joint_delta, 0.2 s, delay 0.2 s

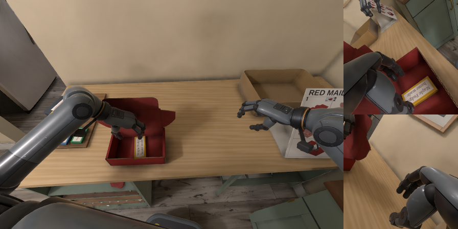R joints -1 62 -3 133 80 -48 -16, 500 -188 989, 23 30 -93, 58 72 38, 41, tips 17 18 123, 26 76 124, 6 76 124, -13 40 67. L joints -13 55 5 139 81 -78 -35, 389 237 919, 2 1 -100, -33 95 0, 57, tips 17 -10 124, 27 -83 125, 6 -83 124, -13 -41 67. Torso joints 659. Base. Head 12 50. Camera 126 15 1409, 63 13 -77, 21 -98 0

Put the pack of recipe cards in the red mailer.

R499500500500500500500501t500500500i500500500m500500500r500500501 L382491698470628422366501t500501500i500500500m500500500r500500500 B500500500
